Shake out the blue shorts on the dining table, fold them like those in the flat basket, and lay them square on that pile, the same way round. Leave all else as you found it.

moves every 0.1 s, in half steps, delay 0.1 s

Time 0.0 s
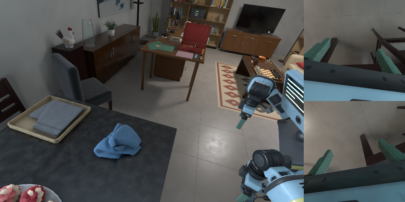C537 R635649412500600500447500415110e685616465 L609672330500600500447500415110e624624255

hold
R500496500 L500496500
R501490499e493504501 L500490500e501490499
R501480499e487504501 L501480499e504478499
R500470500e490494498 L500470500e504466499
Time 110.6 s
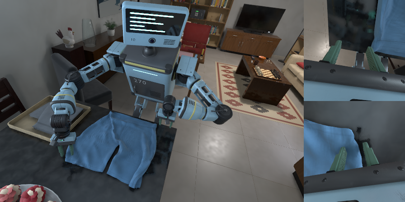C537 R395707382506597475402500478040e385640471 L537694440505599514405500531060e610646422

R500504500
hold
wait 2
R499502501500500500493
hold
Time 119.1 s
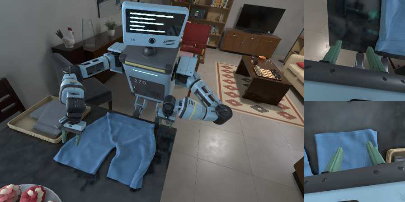C537 R409674378484594471402488514056e388624465 L537694440505599514405500531060e610646422

R509490497
hold
hold
hold
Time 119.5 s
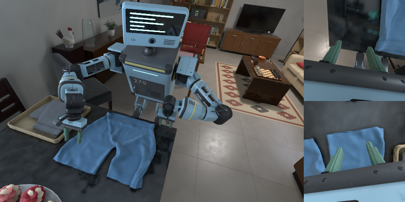C537 R412670377490595471402496518056e389623464 L537694440505599514405500531060e610646422

hold
R537508490494500497496 L491500503500500500496
R576514481488500493500 L484498507
R593516479485500492500 L481498506497500500500
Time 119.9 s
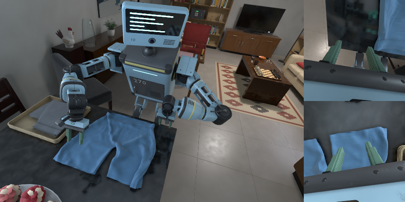C537 R418671376492594468402498518052e389623463 L535694440505599514405500531056e609646421

R590516479483500494500 L480498508
R588516480483500494500 L480498508499500501500
R588516480485500492500 L479498506499500501500
R588514480485502492500 L481498506
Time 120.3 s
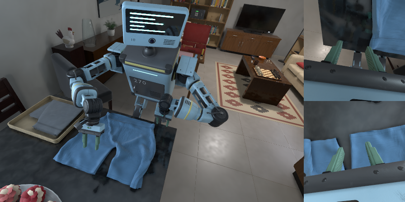C537 R437674371497590457402505518052e396628459 L531693442504599512405500531056e604649419

R588514480485502492500 L481498506499500501500
R588514480485500492500 L480498508
R588514480485500492500 L480498508497500500500
R588516480486500494500 L480498508
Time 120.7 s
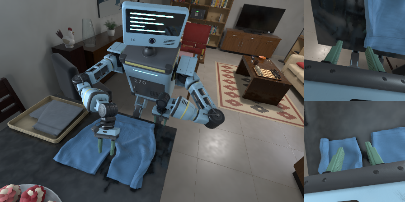C537 R457677367501585447403513518052e404632454 L527693443504599511405500531056e599651417

R586516480485500495500e552514479 L480498508499500501500
R574526480487500495500e550516483 L480502508e476498489
R564538481490500495500 L477508508e475494488
R559544481492500497500 L476512509e473496489
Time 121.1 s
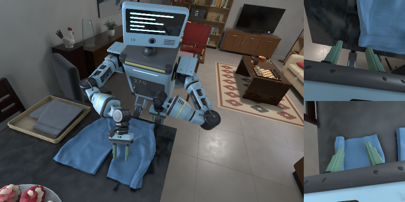C537 R475682362504579439403518517052e416636449 L522693445504599510405500531056e593652414

R559544481492500500500 L476512509e472500491
R559542481492500500500 L478510509e473506492
R554540482493500498500 L478510509e475510496
R533524488496500498500 L486506505e484506498
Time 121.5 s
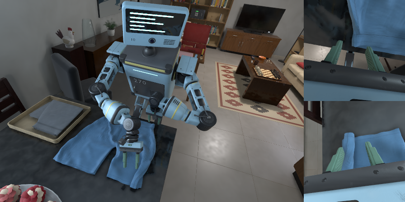C537 R488692358505575434403521516052e429642447 L517695447504599510405500531056e586652412

R511506498497500500500 L496502501
R500500500
hold
R500502497500500500504 L500502500
